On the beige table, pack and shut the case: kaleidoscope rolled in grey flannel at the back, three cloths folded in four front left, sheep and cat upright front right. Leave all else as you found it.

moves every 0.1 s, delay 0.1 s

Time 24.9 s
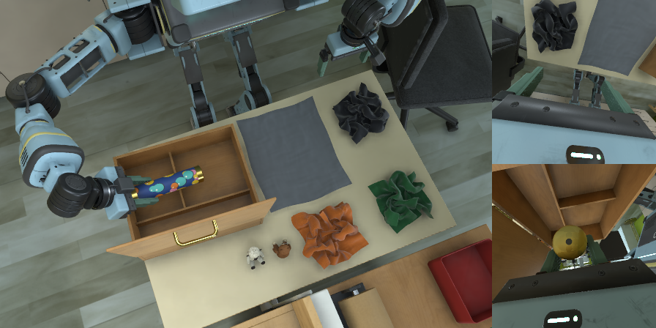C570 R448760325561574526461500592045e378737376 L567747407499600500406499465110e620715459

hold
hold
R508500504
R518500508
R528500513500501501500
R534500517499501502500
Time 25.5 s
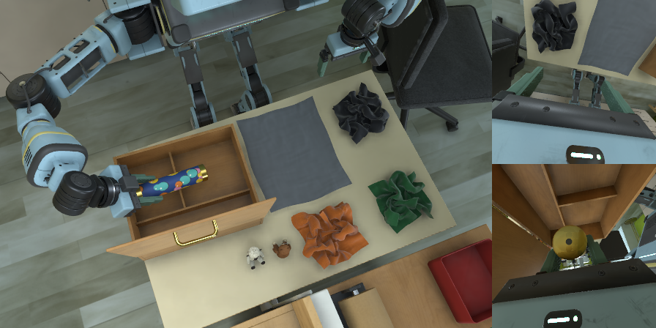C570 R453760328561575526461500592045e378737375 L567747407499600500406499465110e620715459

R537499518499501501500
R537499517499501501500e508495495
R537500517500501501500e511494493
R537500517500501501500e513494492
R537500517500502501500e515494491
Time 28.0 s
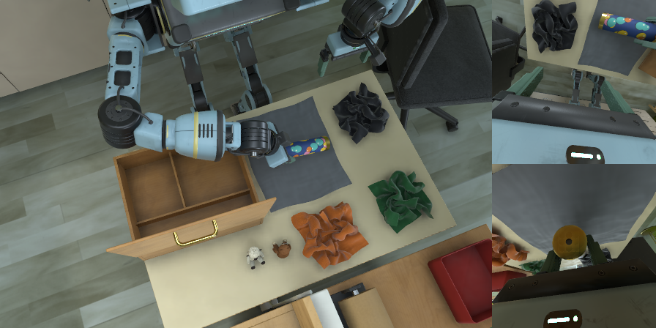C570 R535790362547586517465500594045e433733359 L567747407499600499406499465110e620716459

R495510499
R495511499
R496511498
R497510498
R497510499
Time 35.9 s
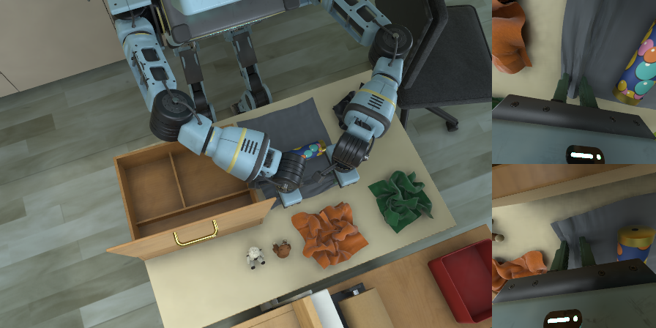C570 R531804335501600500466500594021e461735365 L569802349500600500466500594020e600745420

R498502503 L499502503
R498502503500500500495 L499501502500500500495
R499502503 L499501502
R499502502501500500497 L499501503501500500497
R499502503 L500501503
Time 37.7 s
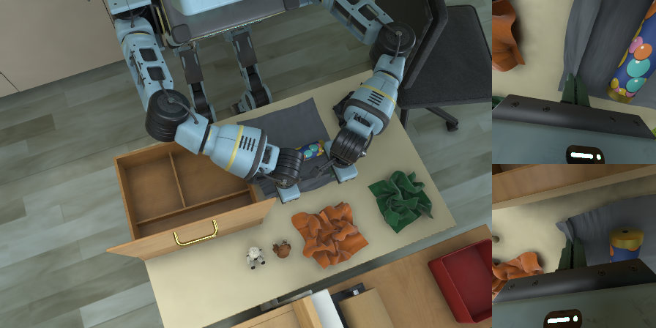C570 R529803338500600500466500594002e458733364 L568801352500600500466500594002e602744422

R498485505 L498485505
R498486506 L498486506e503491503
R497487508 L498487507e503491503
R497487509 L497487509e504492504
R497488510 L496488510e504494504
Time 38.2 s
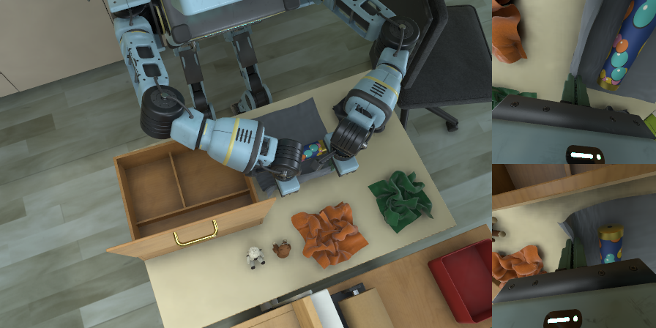C570 R528795341500600500466500594002e455727364 L567793355500600500466500594002e604740424

R496490511 L496489511e504494504
R495490511 L496490512
R495491513 L496492513
R495493513e494490501 L495493513
R495496514e493491501 L495495514
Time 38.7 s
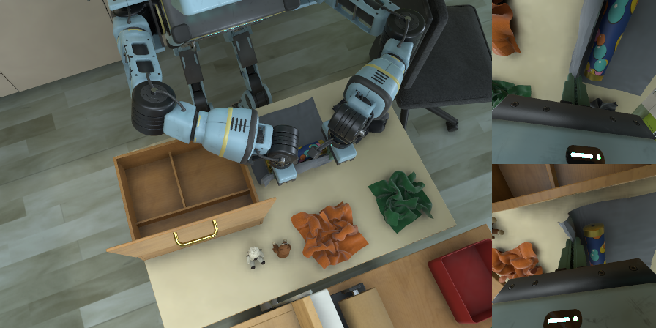C570 R526789348500600500466500594002e451722364 L564787362500600500466500594002e607738427

R495499515e493492501 L495498514
R495500514e494495500 L495500514
R494501514 L494501515
R495501515 L494502515
R495502515 L495503515
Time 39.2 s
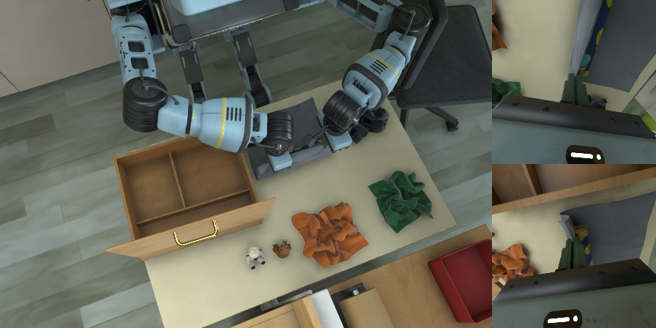C570 R523789356500600500466500594002e447719364 L561787370500600500466500594002e610737430

R495503514 L495503515
R495504514 L495503515
R495504514 L495504514
R496504511 L496504511
R497503508 L497503508
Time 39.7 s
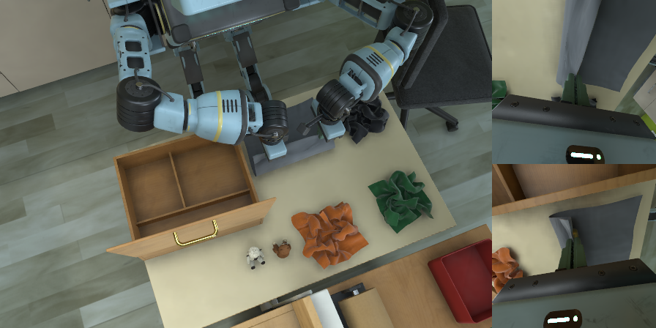C570 R520790363500600500466500594002e445719364 L558789378500600500466500594002e612739433

R498502504
L500501501
hold
hold
R500500501500500500510 L499500501500500500510e500495501
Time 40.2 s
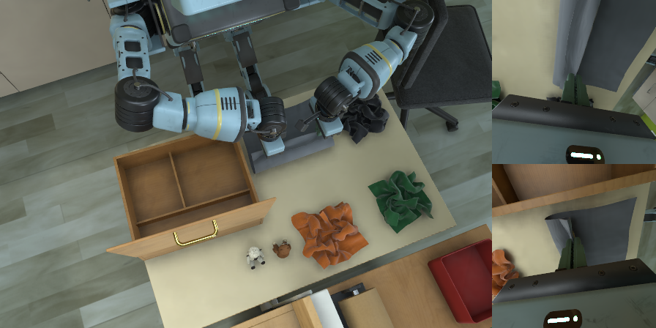C570 R519791365500600500466500594002e444719364 L558789379500600500466500594002e613739433

R499500502500500500524 L499500502500500500524e500495501
R499499503 L499499502e501500501
R499498503500500500518 L499498503500500500519e501500501
R499493502 L499493503
R499489502500500500505 L499489502500500500506
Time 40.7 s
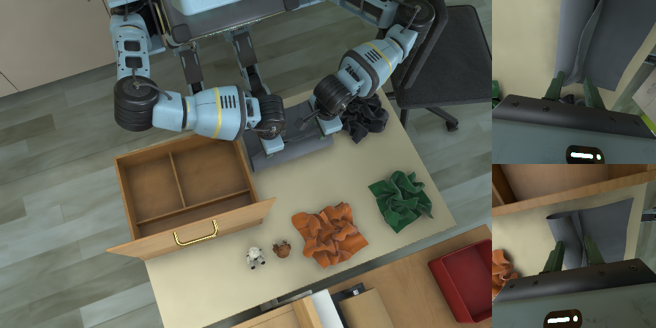C570 R519790366500600500466500594038e444718364 L557788381500600500466500594038e613737434

R500484502 L499484501
R500479500e499488505 L500479500
R500475499e499486506 L500475499
R501475499 L501474498
R500484499 L501484498
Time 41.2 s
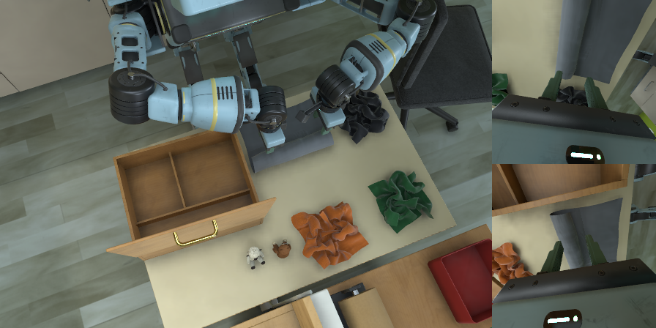C570 R519778366500600500466500594044e443712366 L557776381500600500466500594044e612732434

hold
R500500500 L500500500
hold
R500500500500499500500 L500500500500499500503
R498498499500497500500 L499500499499497501500
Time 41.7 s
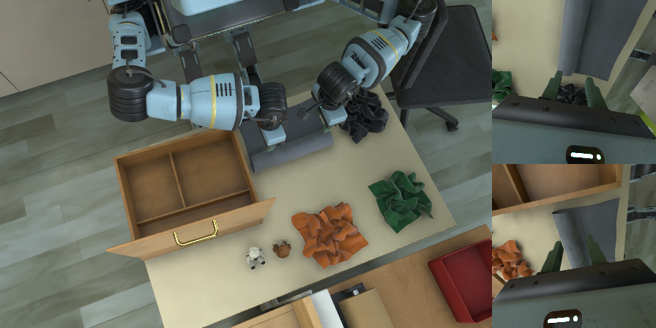C570 R519777366500600500465500594044e443712367 L557775381500600500465500594047e612732434

R495496498500494500500 L498500498497494502503
R492495497500489500500 L498500498495491502500
R490493497500486500500 L497500498494489503504
R489493496500485501500 L496501496493488504500
R489492496500485501500 L497501496493487503504e505498507
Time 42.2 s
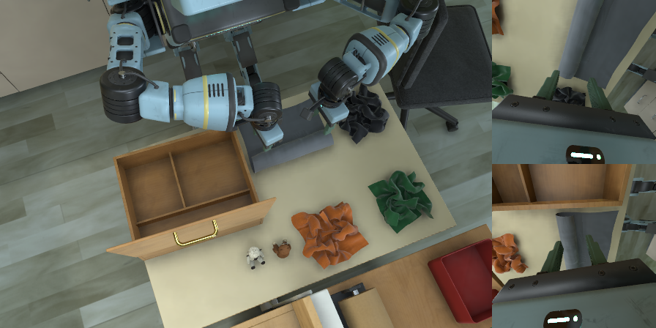C570 R514774364500600500446500584044e438712366 L556775379496599490449507586054e614733436

R489493496500485500500 L497500496493487503500
R488493496500485500500 L496500495493487503505
R489494496500485500500 L496500495493487504500
R489494497500484500500 L496500495493487504504
R489494497500485500500e489498501 L497501495493487503500
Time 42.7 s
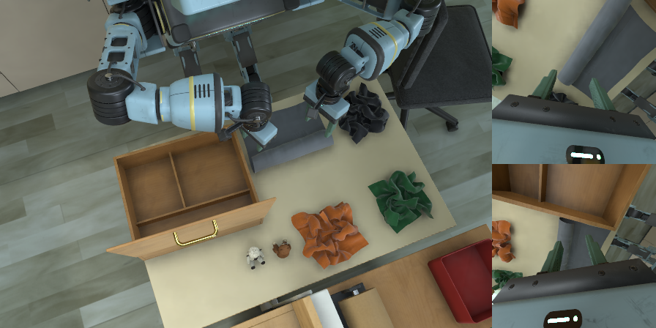C570 R508770362500600500424500565044e432713365 L554775376494597476429513569067e616732439

R489494496500485500500 L496501495493488503504
R488494496500485500500 L496500495493488503500
R488495496500485501500 L496500494493487503504
R488495496500485501500 L496500494493487503500e499499499
R489495497500485500500 L496500494493488503504e499498499
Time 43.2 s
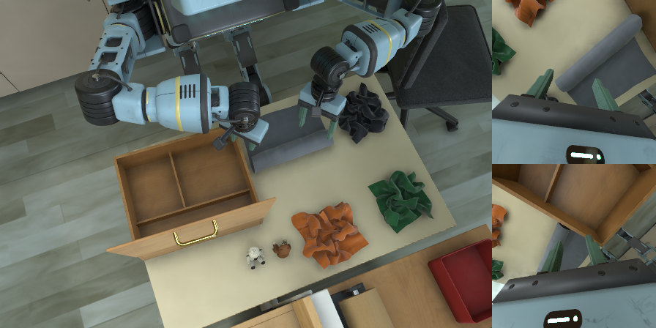C570 R502767360500600500409500541044e426713365 L552775373497593462414517547075e616733439

R489496497500485500500 L496500494493488503500e498498498
R488497496500485500505 L496501493493487504503
R488496496500485500500 L496502492493487504500
R488496497500485501507 L496504492493488503503
R488497498500485501500 L497506491493488503500
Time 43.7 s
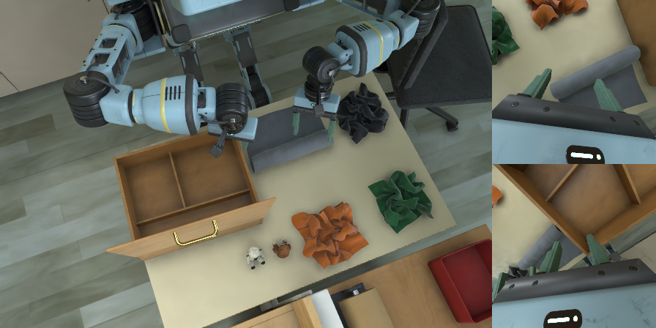C570 R495765358500600500401500513053e419715364 L550776369502587450404515523085e614734437

R488497498500485500504 L497507490493487503504
R487497498500485500500 L496509489493487503500
R487498499501486500504e488501502 L496510489493488503503
R487498499501485500500 L497512488493487503500
R487497500500485500504 L497513487493487503503
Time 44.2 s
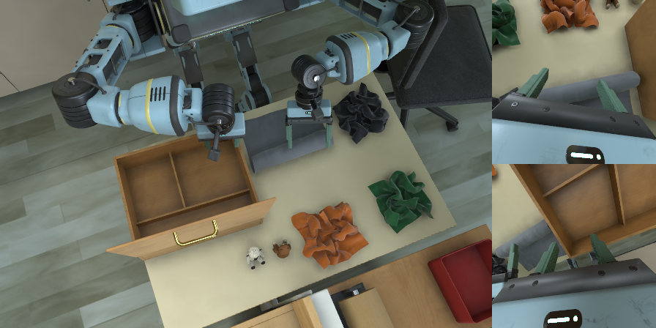C570 R488763357500600500401500484061e413716365 L548781363511580441401511497092e611738431

R487497500500485500500 L496514486493488503500e489509487
R487498499500485501503 L496514486493488503503e490509488
R487499500500485501500 L497515486493487504500e489512488
R487499500500486500500 L497515486494488503500
R489499500500489500500 L497512488495490502500
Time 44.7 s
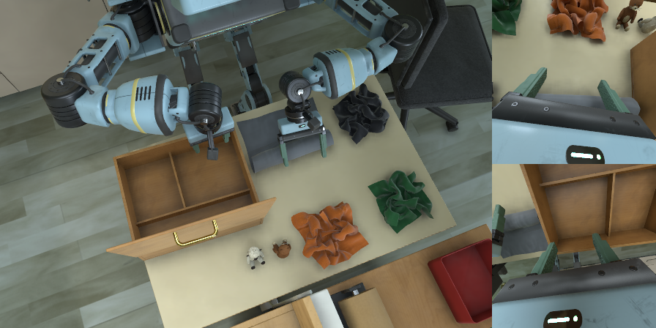C570 R481762357500600500410500457068e406718366 L547789355521573435404503472098e604745424

R492499500500492500500 L497510492496493502500
R496499500500495500500 L498508500497497501500
R499500500500498500503 L498509506499499500503
L498508508
L498506506
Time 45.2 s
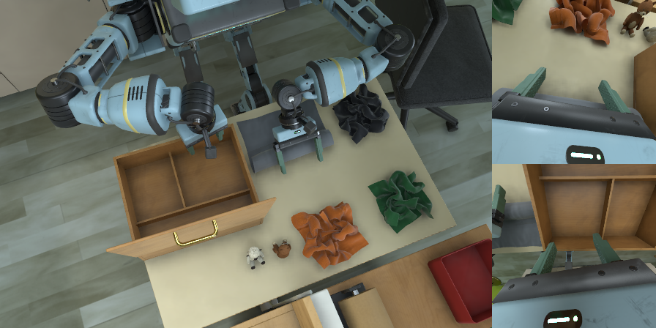C570 R479762357500600500414500449071e404719366 L545794355525571434406500465101e602749422

L498504504
L499503503
hold
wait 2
L499501501
L499502502
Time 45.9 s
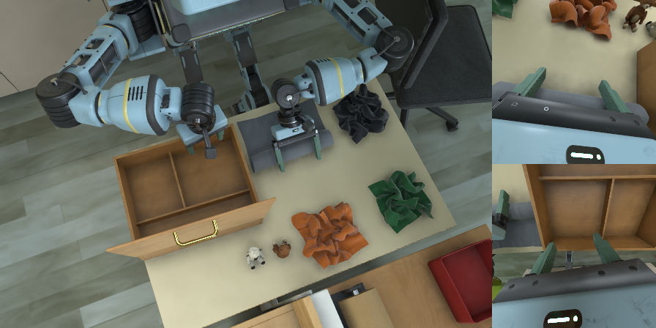C570 R479762357500600500414500449071e404719366 L545796357524571434406500465101e602750422

hold
hold
hold
L500501501
hold
L500501501
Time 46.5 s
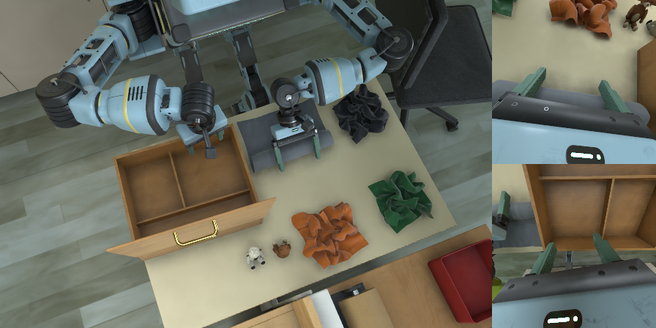C570 R479762357500600500414500449071e404719366 L544797357524571434406500465101e602750422

L500501501500500500497
L500501500500500500509
hold
hold
hold
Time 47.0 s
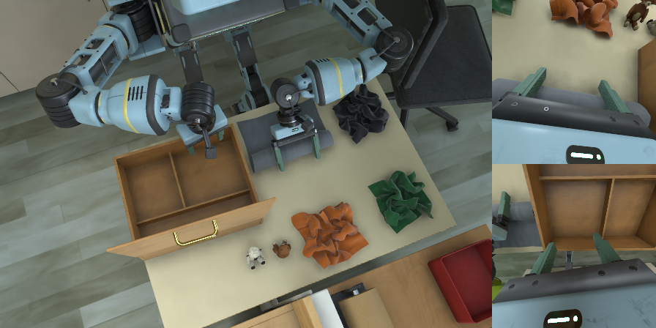C570 R479762357500600500414500449071e404719366 L544797357524571434406500465100e602751422

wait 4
L499501501
L499502502
hold
hold
hold
L501502498
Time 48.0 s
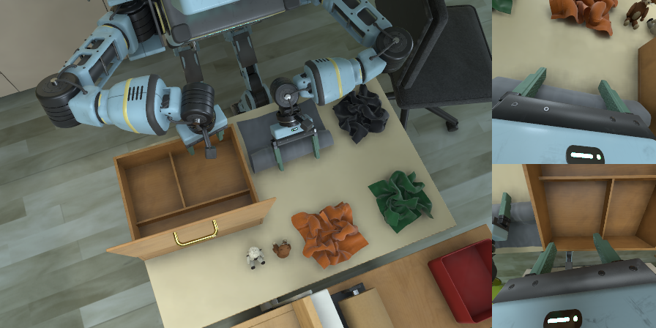C570 R479762357500600500414500449071e404719366 L544797358524571433406500465100e602751422

L502503496
L503504494
L503505492e499498499
L503504491
L503503491
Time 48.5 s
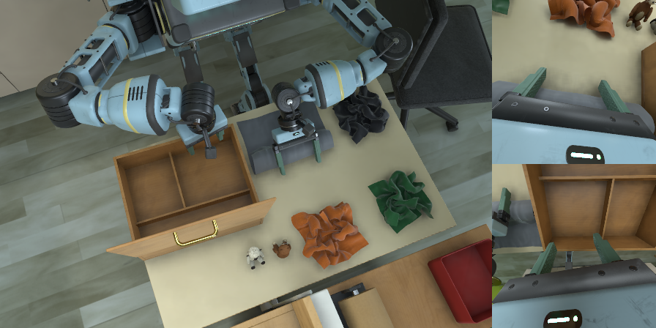C570 R479762357500600500414500449071e404719366 L546799354525571434406500465100e602751422

L502503492
L502502494
L501501497
hold
hold
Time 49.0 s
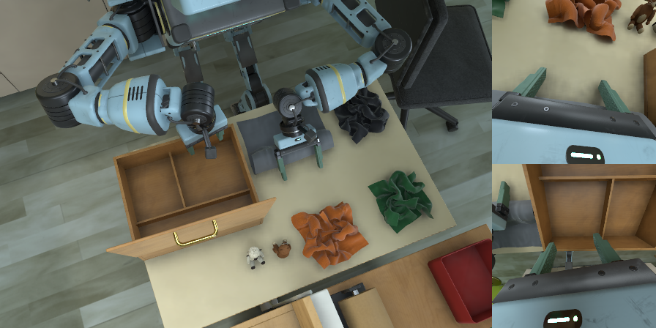C570 R479762357500600500414500449071e404719366 L546800352524571434406500465100e602752422

L498500503
L497501507
L497500509
L497499509
L496496511
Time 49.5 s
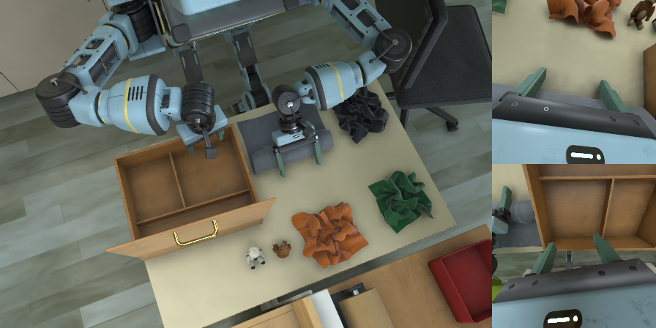C570 R479762357500600500414500449071e404719366 L545800355524571433406500465100e602752422

L495495513
L496494514
L495493514e500493499
L495493515
L495493515
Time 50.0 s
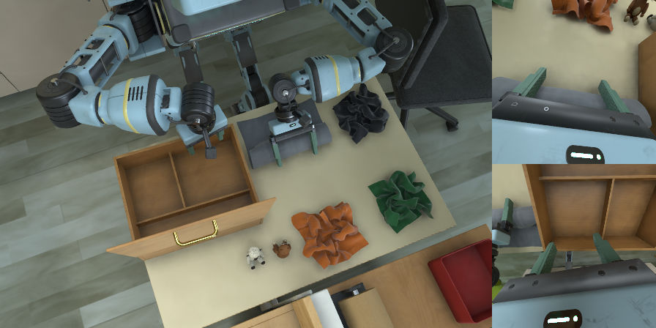C570 R479762357500600500414500449071e404720366 L542797363524571433406500466100e602750422

L495493515
L495493515
L494493515
L494493515
L495494512
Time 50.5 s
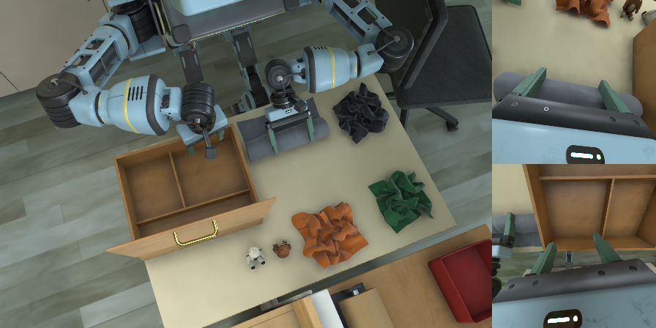C570 R479762357500600500414500449071e404719366 L539793371524570433406500465100e602749422

L496496510e498495498
L497497508
L498497506
hold
L500500501
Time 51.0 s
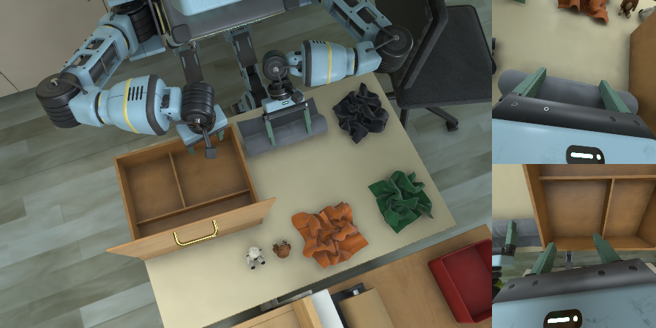C570 R479762357500600500414500449071e404719366 L538791375524571433406500466100e601748421

hold
hold
hold
hold
hold
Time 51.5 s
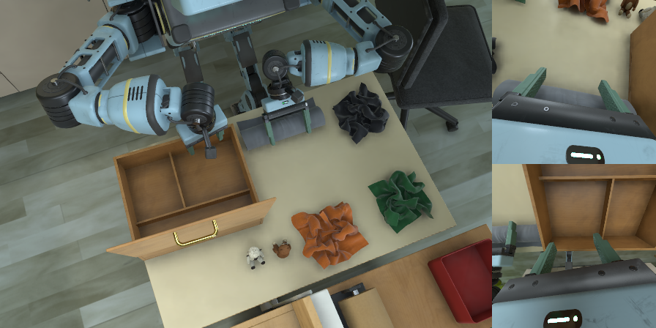C570 R479762357500600500414500449071e404719366 L538791375524571434406500466100e601748421

hold
hold
hold
hold
hold
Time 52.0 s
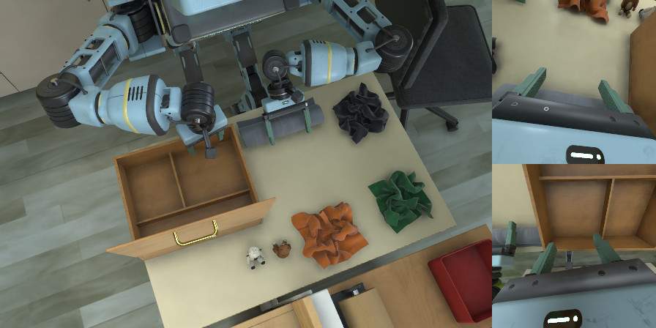C570 R479762357500600500414500449071e404719366 L538791375524571434406500466100e601748421

hold
hold
hold
L501504496
L503509492
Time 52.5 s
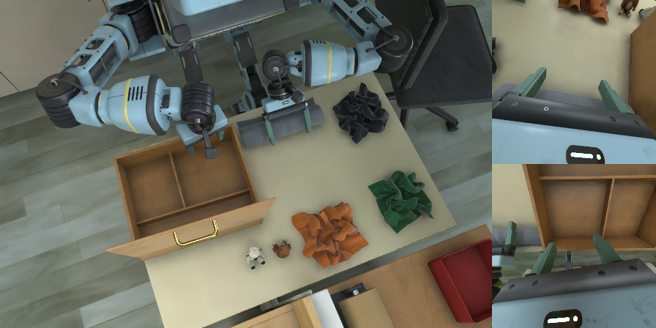C570 R479762357500600500414500449071e404719366 L538792374524571434406500466100e601748421

L504513491
L503514491
L501512495
L500509500
L498504504
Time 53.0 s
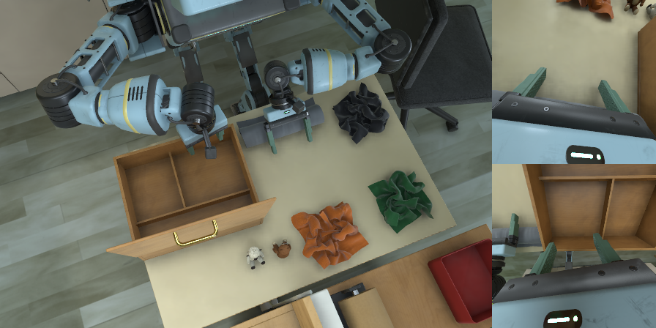C570 R479762357500600500414500449071e404719366 L539798371525571434406500465100e601752422

L497501506
L497498508
L498496509e499495499
L497495510
L496495510
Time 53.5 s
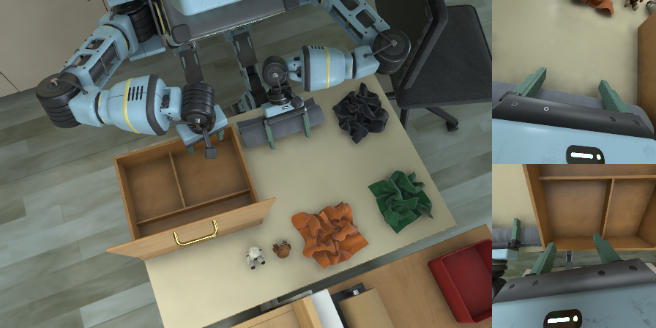C570 R479762357500600500414500449071e404719366 L538797375524571433406500466100e601751421

L496495511
L496495511
L496495511e498494497
L496495511e496489496
L497495510e495487496
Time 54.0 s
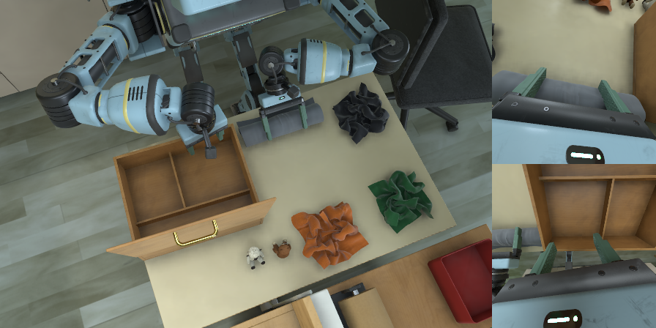C570 R479762357500600500414500449071e404719366 L535794381524570433406500466100e599749419

L497496509e497490497
L497496509e496489497
L497497509e496489497
L497496508e495488497
L497497508e496488497
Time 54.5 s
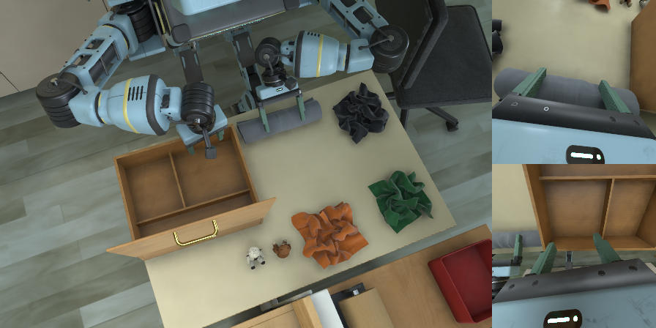C570 R479762357500600500414500449071e404719366 L534792386525570433406500466100e596743418

L497497507e494489497
L498497505e496489498
L498498504e495489498
Re500497501 L499499504e497490499
Le498495500
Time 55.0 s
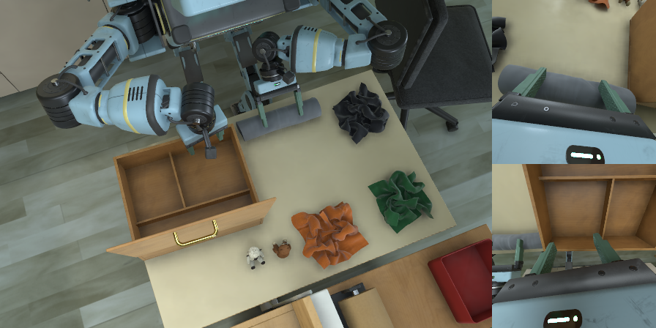C570 R479762357500600500414500450071e404719366 L532791389525570433406500466100e594737416

L500499501
hold
R500500500
hold
R502500502500497500500e500499500 L501495499502500501500e503491503
R503500503501493500500e503500499 L503489498504500501500e506482507
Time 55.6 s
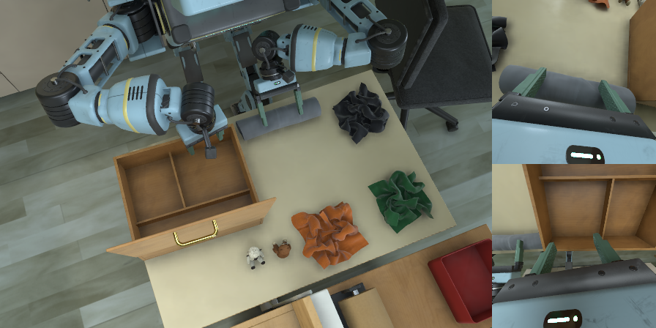C570 R479762357500600500414500449071e404719366 L532790390524571434406500466100e594735417

R505500505502489501500 L506483498506500502500e510477513
R507501507502486501500 L508480499508500503500e514479517
R509501508502485500500 L509481499509500504500e517483519
R510502509502485500500 L510484499509500503500e517491517
R512502510502485500500 L513486499508500503500e518496518
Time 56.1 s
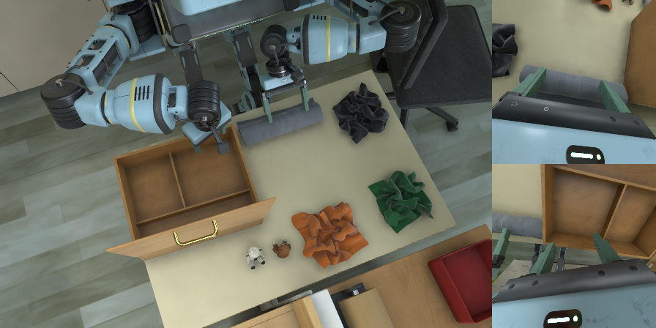C570 R483762361499600503428502430071e408719365 L536781389520580444406500466100e602725426

R513503511502485500500 L516488500508500503500
R515503512502485500500 L519489500508499503500
R517503512503485499503 L521490500508499503500
R518505513503485499500 L523491501508500503500
R520506513502485499500 L524492502509500503500
